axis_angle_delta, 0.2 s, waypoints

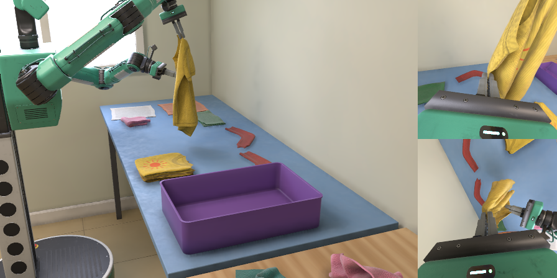R 682 2 511, 33 -8 -94, -91 22 -34, 3. L 674 69 322, 86 -42 -30, -44 -90 -1, 3. Base. Camera 166 -1900 740, 30 89 -34, 95 -32 -2

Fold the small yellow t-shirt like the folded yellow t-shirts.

right position: 0.0 0.0 0.0; rotation: -0.10 0.11 0.99 0.5; gripper: 0.2
left position: 0.0 0.9 0.6; rotation: 0.39 0.23 -0.89 3.9; gripper: 0.6
base: 0.0 0.0 0.0
